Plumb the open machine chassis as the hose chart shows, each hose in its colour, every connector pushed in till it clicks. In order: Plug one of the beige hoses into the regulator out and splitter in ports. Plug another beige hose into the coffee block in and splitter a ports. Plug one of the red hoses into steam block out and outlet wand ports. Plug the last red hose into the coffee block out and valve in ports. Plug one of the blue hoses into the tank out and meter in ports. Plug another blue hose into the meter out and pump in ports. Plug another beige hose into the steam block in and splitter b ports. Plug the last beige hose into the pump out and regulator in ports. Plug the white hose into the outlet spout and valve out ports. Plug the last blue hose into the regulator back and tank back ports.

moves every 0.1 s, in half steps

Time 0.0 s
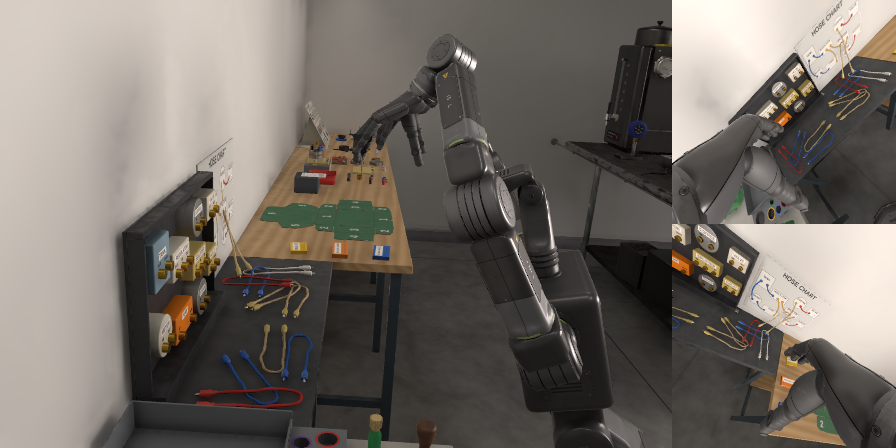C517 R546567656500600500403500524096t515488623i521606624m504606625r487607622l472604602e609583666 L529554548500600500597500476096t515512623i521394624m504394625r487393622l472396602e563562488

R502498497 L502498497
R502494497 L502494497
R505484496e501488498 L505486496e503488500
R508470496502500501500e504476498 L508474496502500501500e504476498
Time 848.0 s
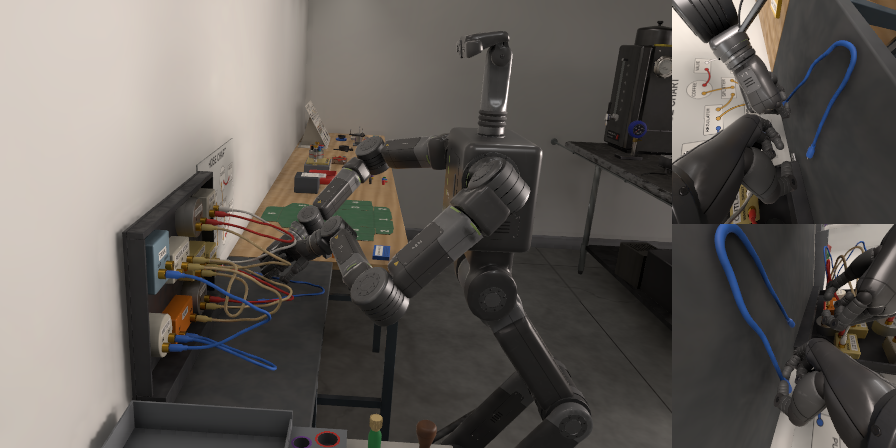C517 R452665656428570505493500400000t517536606i519555609m507544563r490541557l478541552e533585721 L464654623435570470541499409010t518471607i518436607m506457574r490460566l479461560e528625542

R500498517 L453536527502492501500
Rr500502499 L472526514502496501500
L489512502
R502496497
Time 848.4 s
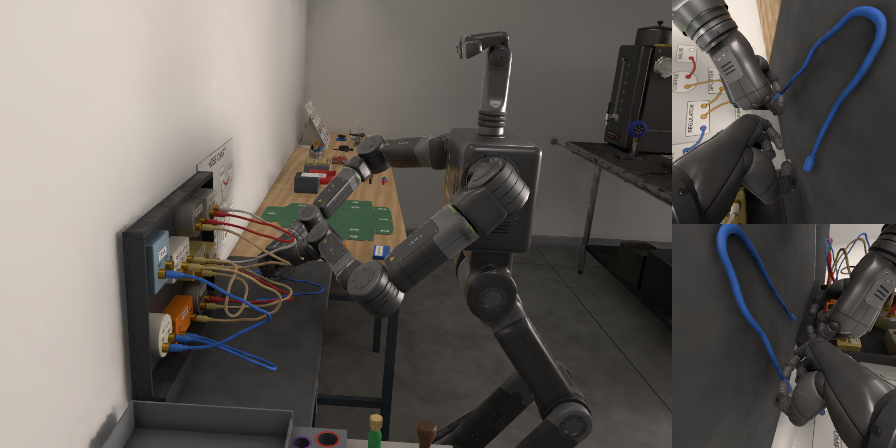C517 R452666658429570507491501400000t517536606i519555609m507545563r490543556l478541551e533585722 L457660628436570467545500411010t518471607i518436607m506457574r490460566l479461560e527626549

hold
hold
hold
L503518492500496500500
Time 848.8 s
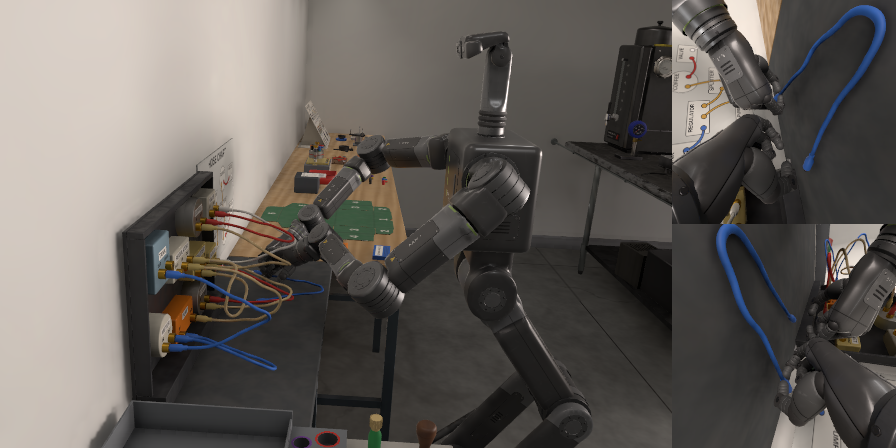C517 R452665658429570507491501400000t517536606i519555609m507545563r490543556l478541551e533585722 L457660627436570467545500411010t518471607i518436607m506457574r490460566l479461560e528626548

L504538488500490500500
L504544488500484500500
L503536492500484503500
L502530497500488503500
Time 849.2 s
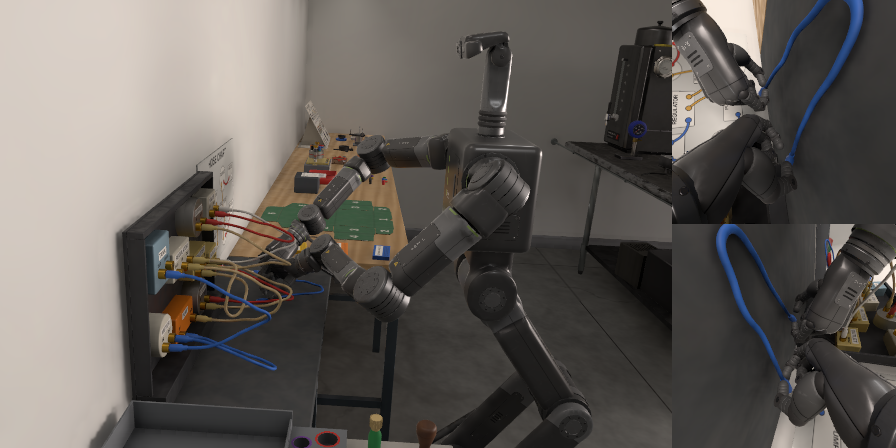C517 R452665658429570507491501400000t517536606i519555609m507545563r490543556l478541551e533585722 L458669625439569461554500416010t518471607i518436607m506457574r490460566l479461560e531629551

L502524497500490500500
L503518500
L501512498
L502512497500500500500t501500500
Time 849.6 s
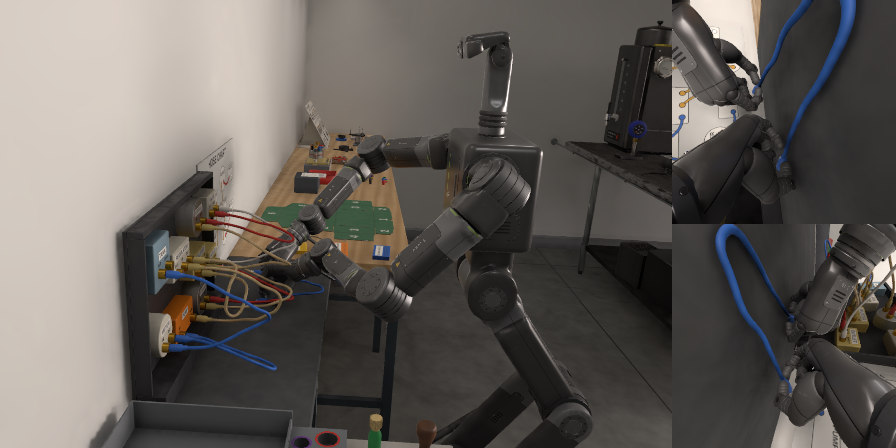C517 R452665658429570507491501400000t517536606i519555609m507545563r490543556l478541551e533585722 L458671625441569459557501418009t516471606i518436607m506457574r490460566l479461560e532630554

Li500499501
hold
Lt502500501
Li500499502
Lt503500501
hold
Re508512503
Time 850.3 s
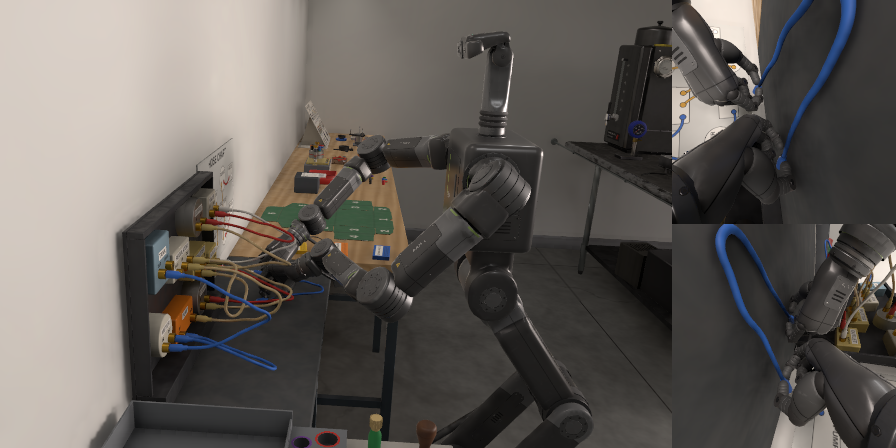C517 R452665658429570507491501400000t517536606i519555609m507545563r490543556l478541551e533585722 L458671625440569459557501418009t516470606i518436607m506457574r490460566l479461560e532631554

Lt503501501
Lt504501501
Li500498502
Re506510505 Li499498502
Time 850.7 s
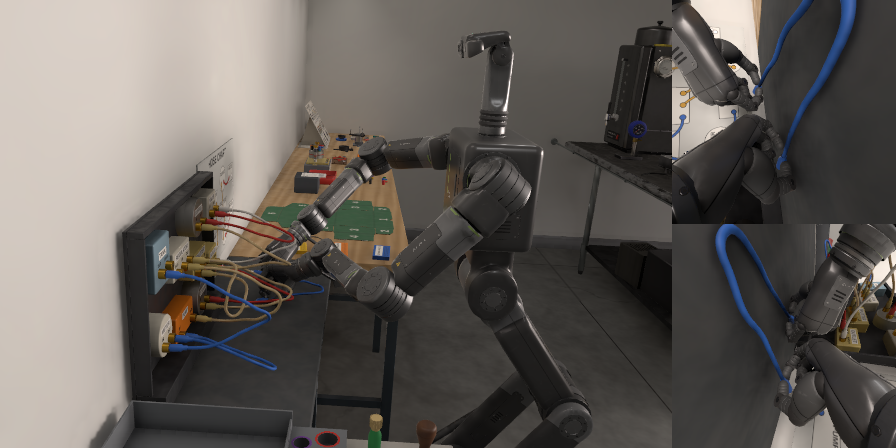C517 R452665658429570507491501400000t517536606i519555609m507545563r490543556l478541551e534586722 L458671625440569459557501418009t516470606i518436607m506457574r490460566l479461560e532630554

hold
Li499498503
R498496499499500502500e508512503 Lt505501501
Re512520504
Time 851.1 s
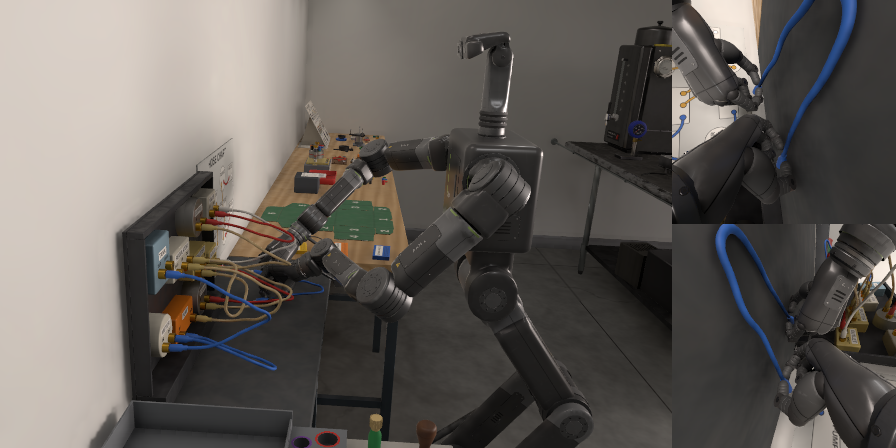C517 R452665658429570507491500400000t517536606i519555609m507545563r490543556l478541551e536588723 L458671626440569460557501418009t517471606i518436608m506457574r490460566l479461560e532631554

Li499497502
Re510518503
Re515526504 Li499496502
Re518532503 Lt505501501
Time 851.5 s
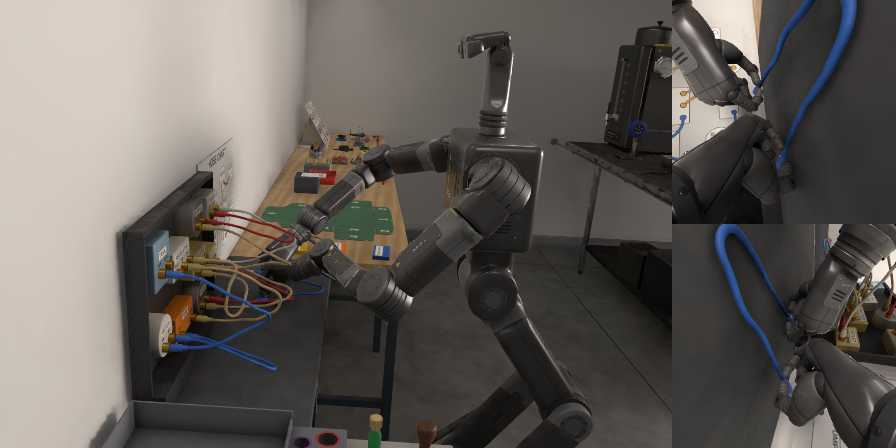C517 R452665658429570506491500400000t517536606i519555609m507545563r490543556l478541551e538592724 L458671626440569459557501418009t517470606i518436608m506457574r490460566l479461560e532630554

R498498499e520536503
Re524544501
Re528550499
Re528550496
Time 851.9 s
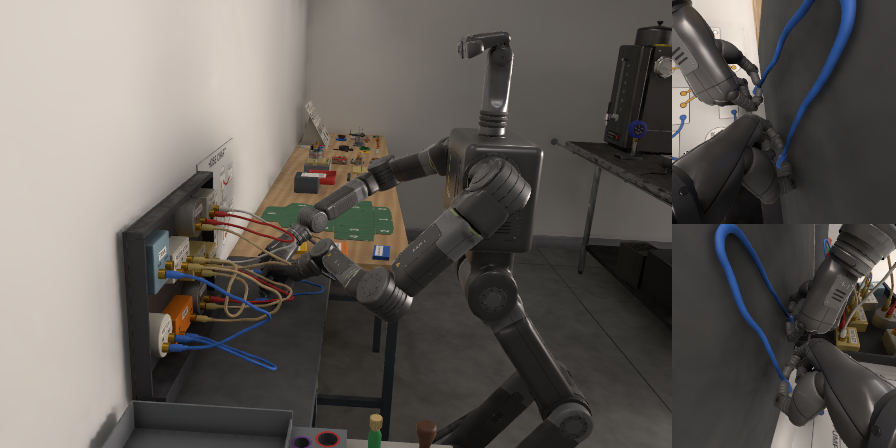C517 R452665658429570506491500400000t517536606i519555609m507545563r490543556l478541551e543601724 L458671625440569459557501418009t517470606i518436608m506457574r490460566l479461560e532631554

Lt505502502i499496502
hold
hold
hold
Lt503498501i500502501
